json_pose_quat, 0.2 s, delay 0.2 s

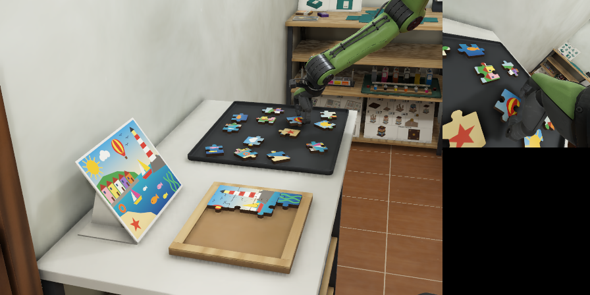R 241 -522 16, 0 -1 -100, -21 -98 1, 27, tips 17 18 107, 16 76 108, 6 44 65, -10 41 57. Base. Camera 1050 844 623, -33 -85 -40, -93 38 -3
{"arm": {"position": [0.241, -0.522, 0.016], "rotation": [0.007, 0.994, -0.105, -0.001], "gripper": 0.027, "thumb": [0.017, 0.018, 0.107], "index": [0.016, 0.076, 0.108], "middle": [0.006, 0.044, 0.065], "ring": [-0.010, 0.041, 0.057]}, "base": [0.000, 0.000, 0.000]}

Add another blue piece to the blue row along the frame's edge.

{"arm": {"position": [0.277, -0.543, 0.044], "rotation": [0.025, 0.997, -0.078, 0.002], "gripper": 0.012, "thumb": [0.017, 0.026, 0.105], "index": [0.017, 0.067, 0.105], "middle": [0.006, 0.044, 0.063], "ring": [-0.010, 0.043, 0.056]}}
